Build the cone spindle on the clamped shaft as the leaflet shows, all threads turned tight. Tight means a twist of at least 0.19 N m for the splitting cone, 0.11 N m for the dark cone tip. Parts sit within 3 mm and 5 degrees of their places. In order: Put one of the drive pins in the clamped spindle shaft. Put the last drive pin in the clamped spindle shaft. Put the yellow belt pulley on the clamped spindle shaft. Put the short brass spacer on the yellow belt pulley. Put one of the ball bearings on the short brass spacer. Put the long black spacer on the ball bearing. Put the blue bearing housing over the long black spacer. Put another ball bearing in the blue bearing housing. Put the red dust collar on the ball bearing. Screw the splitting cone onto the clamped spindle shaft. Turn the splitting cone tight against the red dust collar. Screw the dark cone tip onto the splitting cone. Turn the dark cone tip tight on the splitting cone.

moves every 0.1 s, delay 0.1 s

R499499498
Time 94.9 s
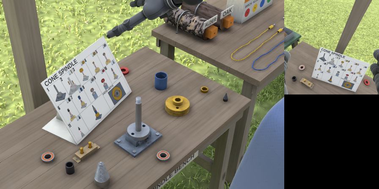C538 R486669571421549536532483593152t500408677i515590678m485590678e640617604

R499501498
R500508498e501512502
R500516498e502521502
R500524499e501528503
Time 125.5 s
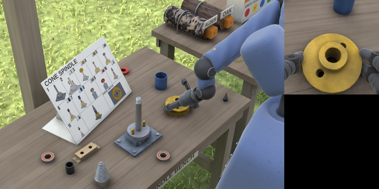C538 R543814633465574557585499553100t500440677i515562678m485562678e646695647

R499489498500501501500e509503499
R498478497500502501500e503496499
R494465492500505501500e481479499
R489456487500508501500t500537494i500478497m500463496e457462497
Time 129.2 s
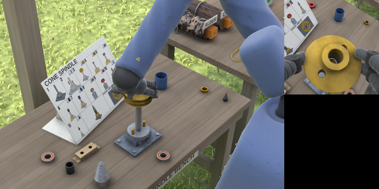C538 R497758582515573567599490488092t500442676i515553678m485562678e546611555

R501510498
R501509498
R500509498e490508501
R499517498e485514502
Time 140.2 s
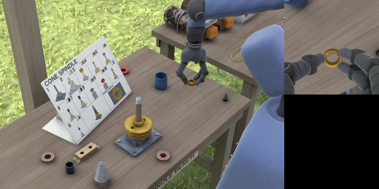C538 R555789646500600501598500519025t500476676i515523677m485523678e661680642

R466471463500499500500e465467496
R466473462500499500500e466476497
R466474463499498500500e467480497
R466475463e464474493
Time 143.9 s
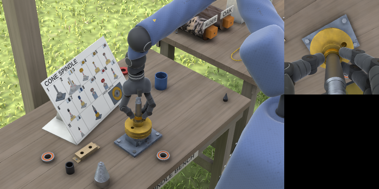C538 R498787583502600500596498527024t500476676i515523677m485523678e585659630

hold
R500500499
hold
hold
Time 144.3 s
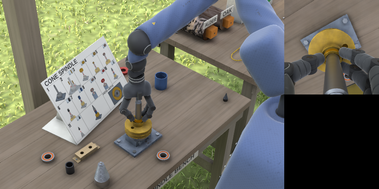C538 R498789583502600500596499527024t500476676i515523677m485523678e584659630

Rt500511496i500491497m500490497
R500498498t500499500i500499500m500499500
Rt500499500i500501500m500501500
R500497499t500498500i500503500m500503500
Rt500497500i500504500m500504500
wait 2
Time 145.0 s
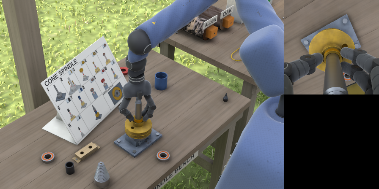C538 R498788583501600500596499527032t500472676i515527678m485527678e585659630

Rt500499500i500502500m500502500
R500497498t500499500
R500487498
R500474499
R500459499t500499500e512477493
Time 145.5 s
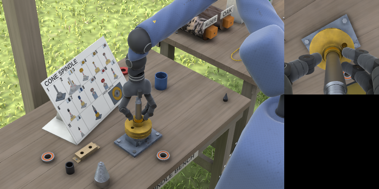C538 R498785583501600500596499527036t500470676i515529678m485529678e585658630

R501450498t500495500i500505500m500505500e514472491
R504448494500499500500t500489500i500511500m500511500e516472490
R509454489500497500500
R521475479500495500500
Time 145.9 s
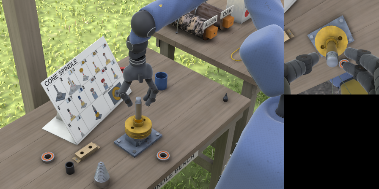C538 R499765582501600500596499528051t500463676i515536678m485536678e591647627

R531498468500493499500
R535517464500491500500e506505504
R532527466500491500500
R528535471499491500500
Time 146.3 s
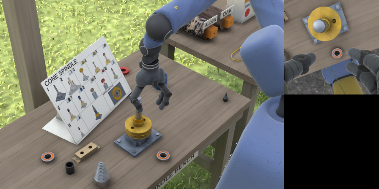C538 R511766570500600501592500538058t500459676i515540678m485540678e596644626

R524541475499491500500
R519547480499491500500e484527509
R515550484500492500500
R509547489500492500500
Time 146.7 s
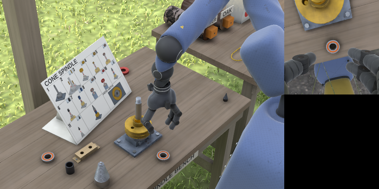C538 R521787560500600500586500551059t500459676i515540678m485540678e589655630

R506544493500493500500
R503534496500495500500e489526508
R502521497500496501500e494517504
R501509498e500508503
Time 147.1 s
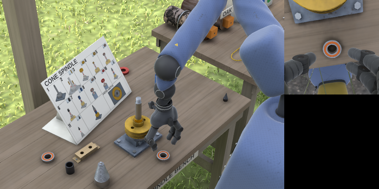C538 R523802558500600500582500558059t500459676i515540678m485540678e582666632

hold
hold
hold
R500510499
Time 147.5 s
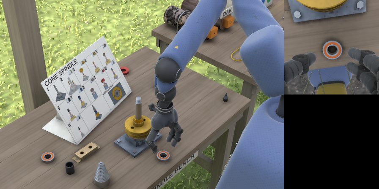C538 R523803558500600500581500558059t500459676i515540678m485540678e582666632

R500521499
R501527498
R500526498t500502500i500498500m500498500
R500520498500500500500t500505499i500496499m500496499
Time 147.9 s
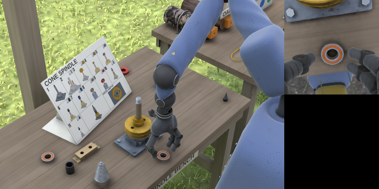C538 R523813558500600500581500558058t500459676i515540678m485540678e578675634

R500513499t500502500i500498500m500498500e497510502
R500506499t500506499i500495499m500495499
Rt500499501i500500501m500500501
hold
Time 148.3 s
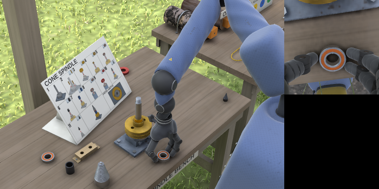C538 R523817558500600500581500558050t500463676i515536678m485536678e577677634

Rt500502501i500497501m500497501
Rt500504500i500496500m500495500
Ri500495500
Rt500505500i500495500m500494500
Rt500499500i500499500m500499500
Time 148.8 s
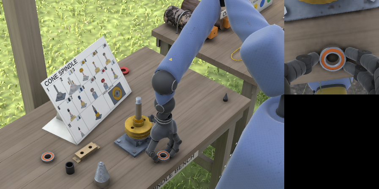C538 R523817558500600500581500558046t500465677i515534678m485534679e577677634

Rt500510498i500492498m500492498
Rt500521493i500484495m500484495
Rt500530489i500478493m500477493
hold
Ri500478494m500478494
hold
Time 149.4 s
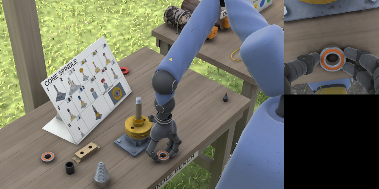C538 R523817558500600500581500558042t500467676i515532677m485532678e577677634

hold
R501489499
R501478499
R499465500500501500500
R498456500e518469496
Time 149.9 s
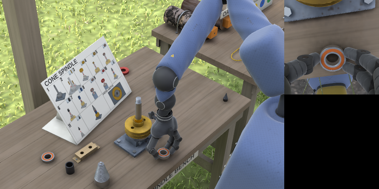C538 R523812558500600500581500558042t500467676i515532678m485532678e579674634

R496448501500502500500e522463494
R496447503e524465494
R494446506500502500500e526467493
R492448508e525470493
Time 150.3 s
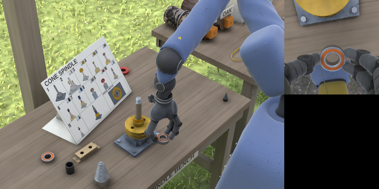C538 R522791559499600500583501556042t500467676i515532678m485532678e587659631

R488448510500501499500e523472493
R486450512500502499500e520475492
R481452516e517477492
R478456520500501500500e513481492
